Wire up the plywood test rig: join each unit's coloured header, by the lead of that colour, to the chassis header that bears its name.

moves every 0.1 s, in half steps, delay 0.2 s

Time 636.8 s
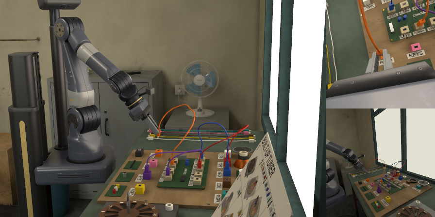C513 R494612634558581493486501401015e406513681

R499524499499500493500
R499512499
R500504500
hold
hold
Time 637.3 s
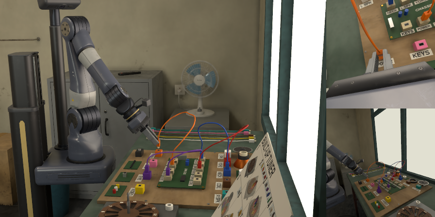C513 R493620633563577491485501401015e413512676

hold
hold
R503500500
hold
R501500499
hold
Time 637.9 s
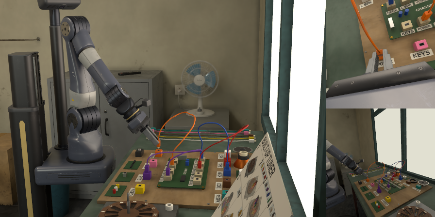C513 R494620634563577491485501401015e413512675

hold
R500504500
R499510501
R499510501
R500508500
R500508500
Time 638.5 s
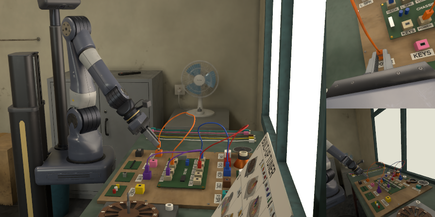C513 R494621634564577491485501401015e414512675

R499512499
R501516499499500499500
R501522499
R501528499
R501532499
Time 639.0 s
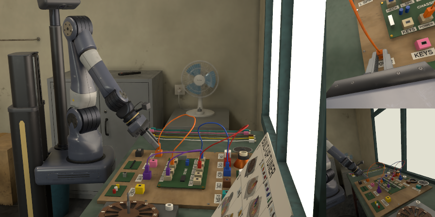C513 R493623634565576491485500401015e417512673

hold
hold
R500518500
R500508500
R500502500
